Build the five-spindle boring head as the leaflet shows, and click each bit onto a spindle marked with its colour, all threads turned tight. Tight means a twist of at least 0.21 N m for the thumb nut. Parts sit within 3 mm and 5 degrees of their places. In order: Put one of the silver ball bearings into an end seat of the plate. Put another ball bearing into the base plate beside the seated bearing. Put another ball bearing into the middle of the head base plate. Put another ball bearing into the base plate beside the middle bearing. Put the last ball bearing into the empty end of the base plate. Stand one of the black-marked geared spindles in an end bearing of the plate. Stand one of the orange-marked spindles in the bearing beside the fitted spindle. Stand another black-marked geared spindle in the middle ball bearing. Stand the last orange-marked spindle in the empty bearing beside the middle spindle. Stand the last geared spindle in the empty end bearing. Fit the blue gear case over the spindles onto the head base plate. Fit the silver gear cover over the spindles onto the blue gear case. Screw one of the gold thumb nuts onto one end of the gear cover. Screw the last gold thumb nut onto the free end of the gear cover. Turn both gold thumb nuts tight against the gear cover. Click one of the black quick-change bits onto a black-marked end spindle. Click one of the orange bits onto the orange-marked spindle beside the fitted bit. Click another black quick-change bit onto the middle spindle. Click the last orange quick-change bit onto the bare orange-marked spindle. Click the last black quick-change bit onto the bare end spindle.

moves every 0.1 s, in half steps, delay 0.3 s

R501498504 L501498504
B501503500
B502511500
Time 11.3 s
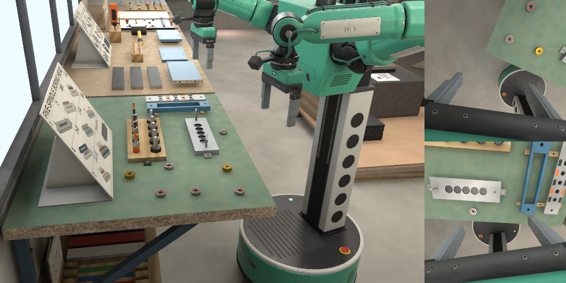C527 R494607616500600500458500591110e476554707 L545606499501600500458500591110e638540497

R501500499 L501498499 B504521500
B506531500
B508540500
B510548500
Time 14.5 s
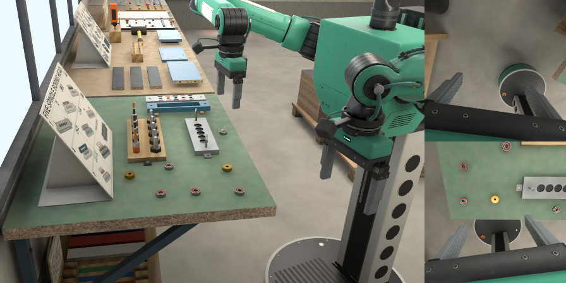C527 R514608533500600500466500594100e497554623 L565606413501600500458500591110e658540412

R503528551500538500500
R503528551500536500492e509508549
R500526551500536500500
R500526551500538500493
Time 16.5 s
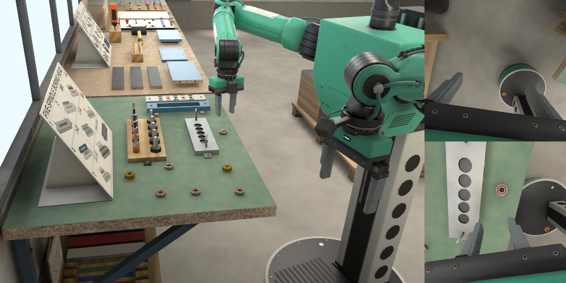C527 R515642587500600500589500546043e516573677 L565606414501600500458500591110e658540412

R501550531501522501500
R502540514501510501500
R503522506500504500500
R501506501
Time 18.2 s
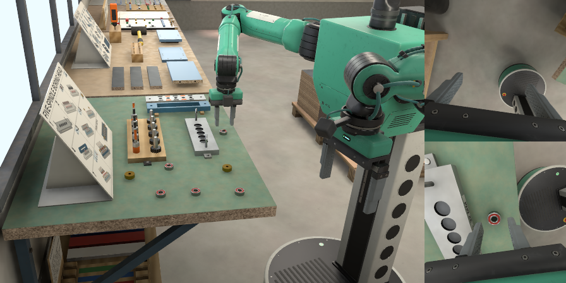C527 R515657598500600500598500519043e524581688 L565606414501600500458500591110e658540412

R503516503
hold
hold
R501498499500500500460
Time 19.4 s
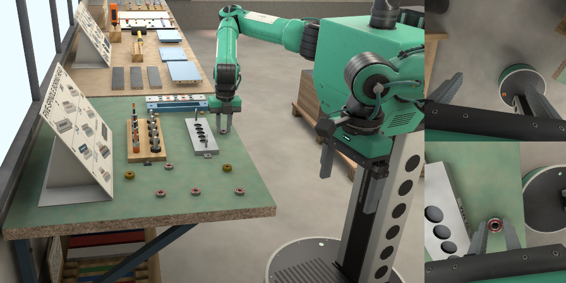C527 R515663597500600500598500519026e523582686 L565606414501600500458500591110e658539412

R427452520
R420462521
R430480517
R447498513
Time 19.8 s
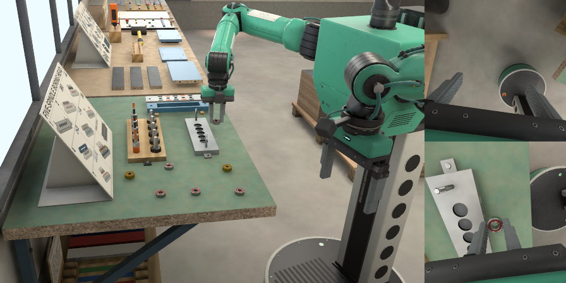C527 R504653600501600500598499519026e526579689 L565606414501600500458500591110e658539412

R473514508
R493524504
R501516501
R501504501
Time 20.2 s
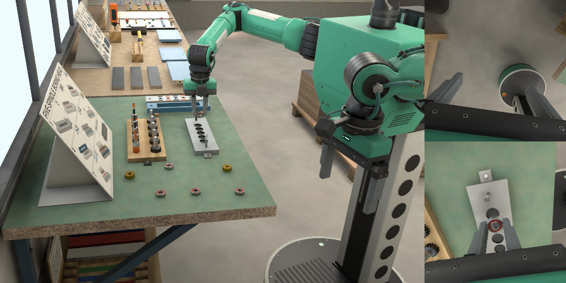C527 R492651603501600500598499519026e525579688 L565606414501600500458500591110e658539412

hold
hold
R503512500
R503524500
R503524500e492498491
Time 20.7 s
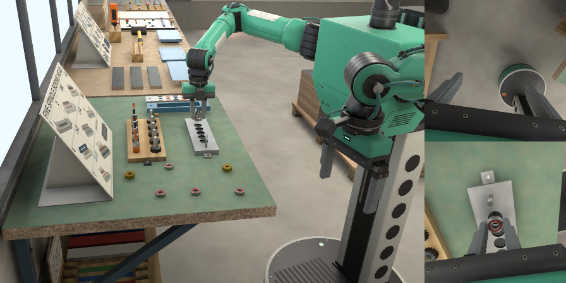C527 R492654603500600500598500519026e525580688 L565606414501600500458500591110e658539412

R503518500
R500516500
R501514501
R503508500
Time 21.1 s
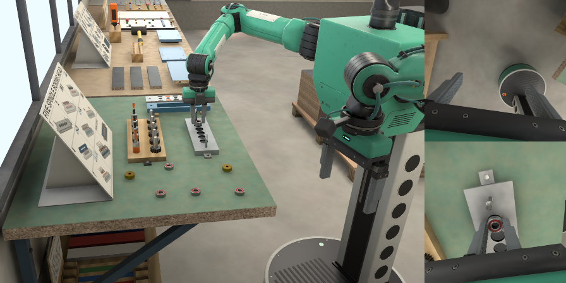C527 R492659603500600500598500519026e524580687 L565606414501600500458500591110e658539412

hold
hold
R501502501500500500515
hold
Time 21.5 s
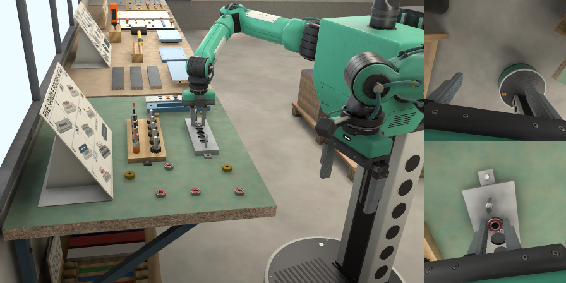C527 R492661603500600500598500519026e523580686 L565606414501600500458500591110e658539412

hold
hold
R500494500
R499476496
R494462476
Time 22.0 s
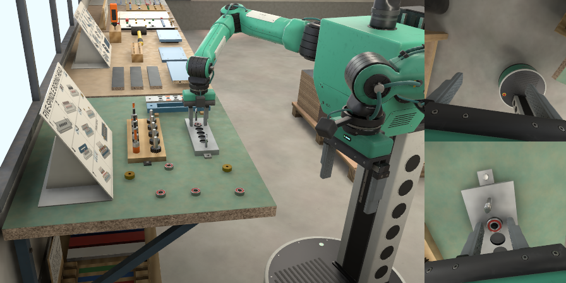C527 R492661603500600500598500519041e523580686 L565606414501600500458500591110e658539412

R488460444
R481468418
R474478402e431476411
R473488395e432478400
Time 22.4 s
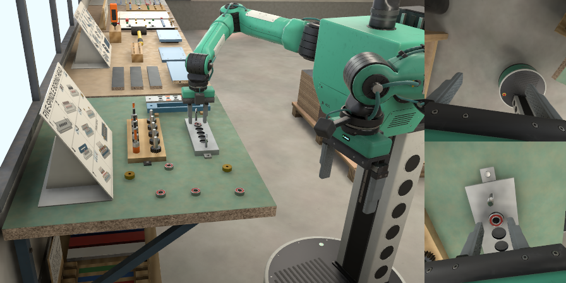C527 R491657601500600500598500519041e522579685 L565606414501600500458500591110e658539412

R473494395e439484399
R473496395
R473498395
R473502395
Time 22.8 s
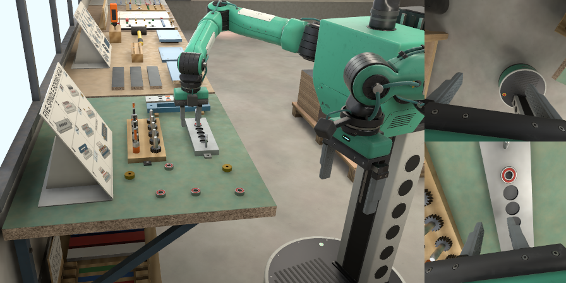C527 R484652577501600501598499519041e505574662 L565606414501600500458500591110e658540412

R470502395
R473506398
R474508402
R480516424
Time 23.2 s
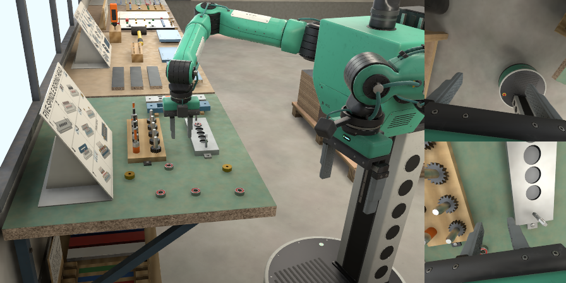C527 R478652554501600501598499519041e496574638 L565606414501600500458500591110e658540412

R488522457
R495520483e498508477
hold
hold
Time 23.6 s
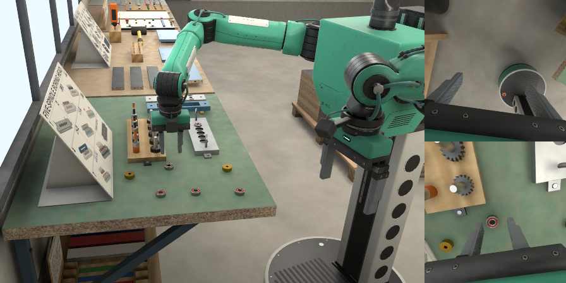C527 R473654535501600501598499519041e493577623 L565606413501600500458500591110e658540412

hold
R500500503
R500508503
R501524504
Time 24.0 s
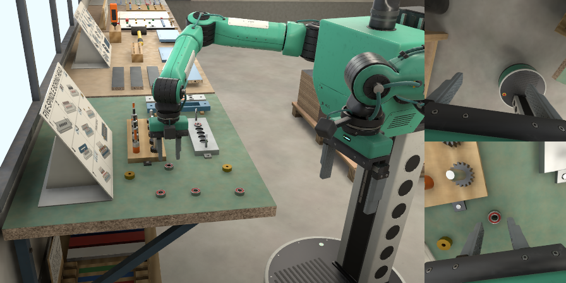C527 R472657533500600500598500519041e493577620 L565606414501600500458500591110e658540412

R500532506
R500530506
R501520501
R501508501
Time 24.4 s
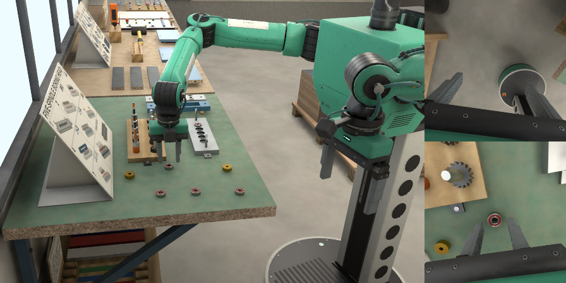C527 R472661533500600500598499519041e493579620 L565606414501600500458500591110e658540412

hold
R503498503500500500460
hold
hold
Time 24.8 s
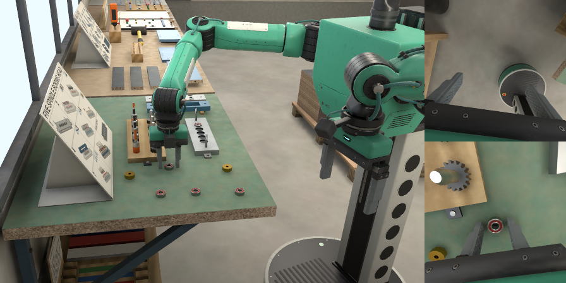C527 R472665533500600500598500519041e492581619 L565606414501600500458500591110e658540412

hold
R501494501
R503482506
R505468517
R513460545
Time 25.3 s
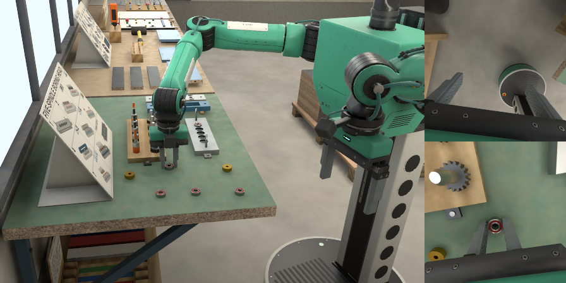C527 R472665533500600500598499519027e492581619 L565606414501600500458500591110e658540412

R526460574
R532464592
R533470600e522482593
R534476601e529482598
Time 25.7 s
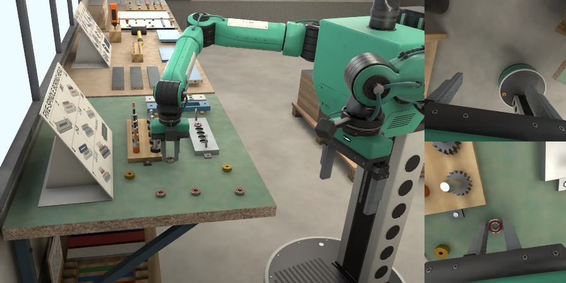C527 R474658540500600500598500519027e494577630 L565606413501600500458500591110e658540412

R534478601
R534480601
R534482601
R534484601
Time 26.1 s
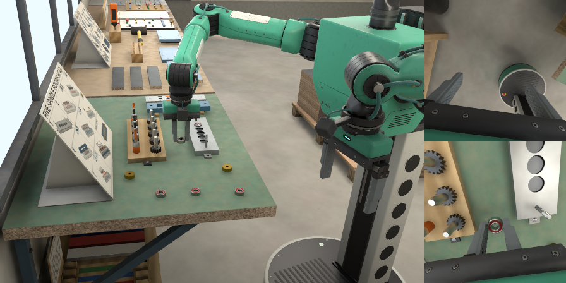C527 R480652558500600500598500519026e498574647 L565606414501600500458500591110e658539412

R534490601
R530500588
R524514569
R515526540
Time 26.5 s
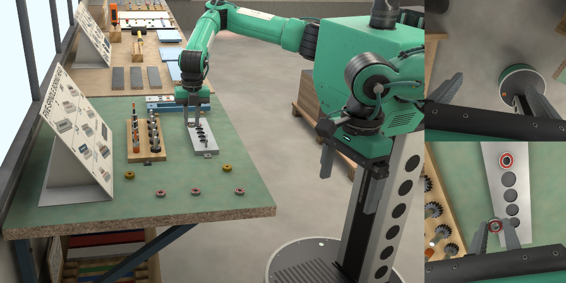C527 R488648580500600500598500519026e509574669 L565606414501600500458500591110e658540412

R506530516
R503520503
hold
hold
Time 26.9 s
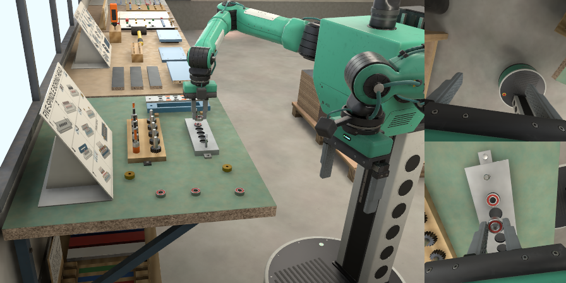C527 R493651595500600500598500519026e519578682 L565606414501600500458500591110e658539412

hold
hold
R500512500e495496494
R500524500
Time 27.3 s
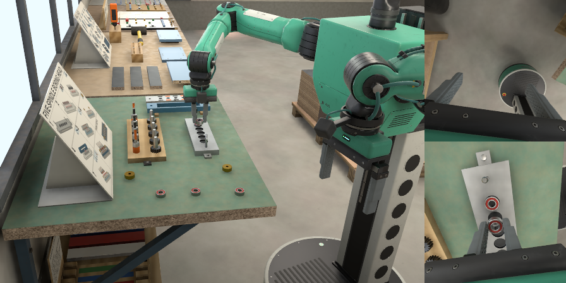C527 R493654596500600500598500519026e519578682 L565606414501600500458500591110e658539412

R501526499
R503522500
R501518501
R501514501
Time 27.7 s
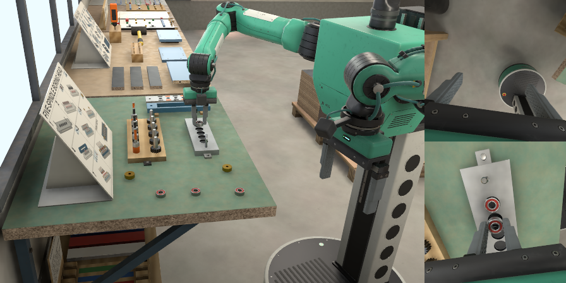C527 R493657596500600500598499519026e519578681 L565606414501600500458500591110e658540412

hold
R501504501
hold
hold
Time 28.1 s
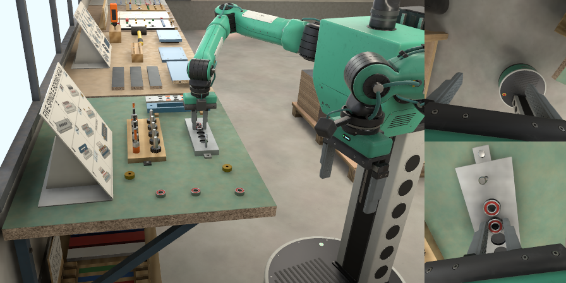C527 R493661595500600500598500519026e518580681 L565606414501600500458500591110e658540412

R501504501500500500515
hold
hold
hold
R506494500
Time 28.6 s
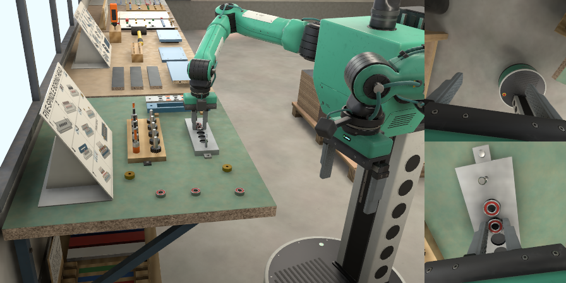C527 R493661595500600500598500519029e518580681 L565606414501600500458500591110e658540412

R504478499
R498460483
R491452454
R483458427e450472432
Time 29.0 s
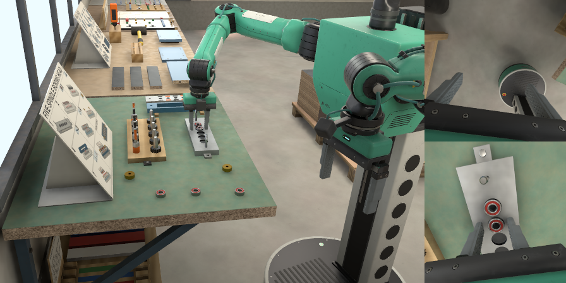C527 R493661595500600500598500519041e518580681 L565606414501600500458500591110e658540412

R480470408
R480480400
R479490398
R479494398
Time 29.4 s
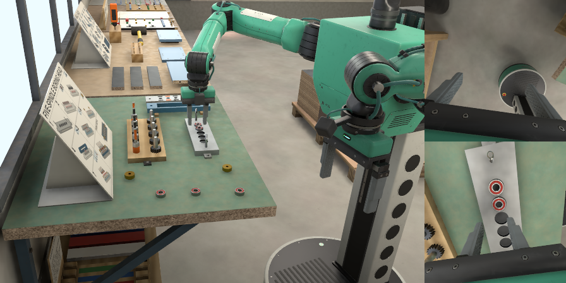C527 R490651583500600500598500519041e509574668 L565606414501600500458500591110e658540412

R479496398e459492394
R479498398
R477498400
R477500400
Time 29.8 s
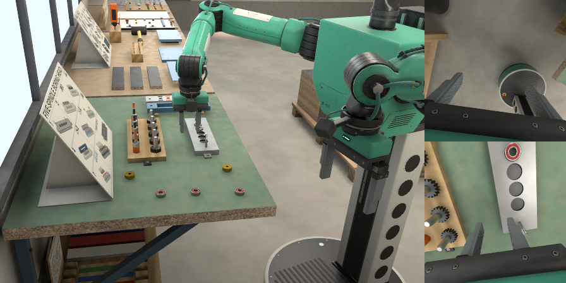C527 R485649563500600501598500519041e500573652 L565606414501600500458500591110e658540412

R477500400
R479500398
R477498400
R479500401e503506393
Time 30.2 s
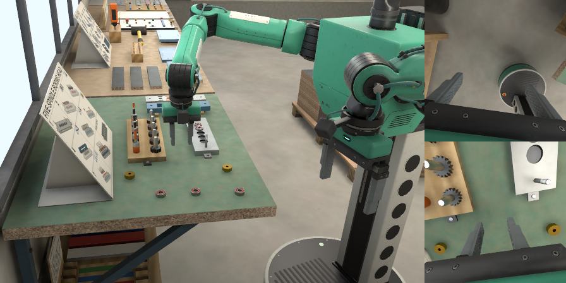C527 R480649540500600501598499519041e494573629 L565606414501600500458500591110e658540412

R477504400
R477510402
R479518411
R484526434
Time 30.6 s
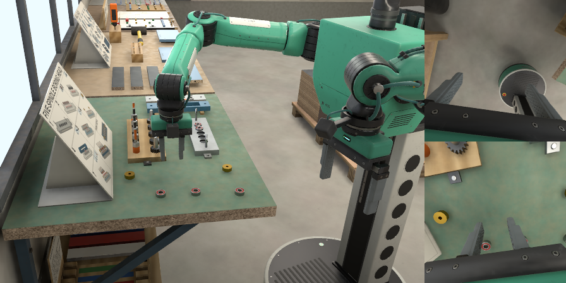C527 R475650517501600501598499519041e493575606 L565606414501600500458500591110e658540412

R492530467
R495524491
R499510501
hold
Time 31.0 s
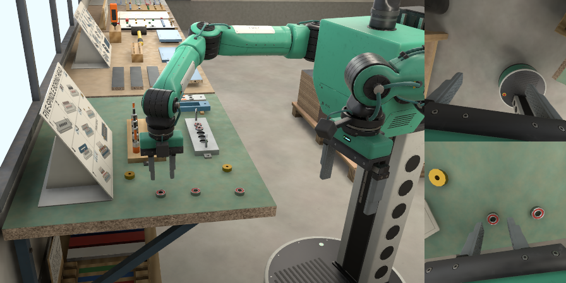C527 R470654497501600501598499519041e497580585 L565606413501600500458500591110e658540412

hold
hold
hold
hold
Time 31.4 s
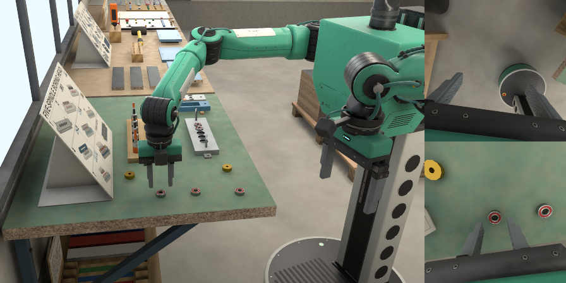C527 R470657496500600500598500519041e497582583 L565606414501600500458500591110e658540412

R500498506
R501498507
hold
hold
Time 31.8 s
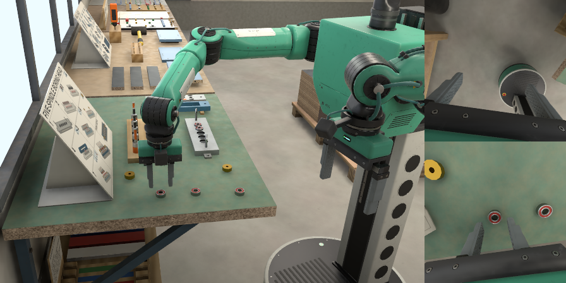C527 R470657496500600500598500519041e497582583 L565606414501600500458500591110e658540412

hold
R500514503
R500530503
R500532503
R500524503
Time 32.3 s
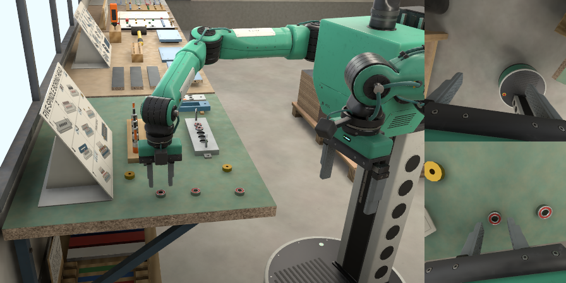C527 R470657496500600500598500519041e497582583 L565606414501600500458500591110e658540412

R503514503
hold
hold
R500498503500500500460
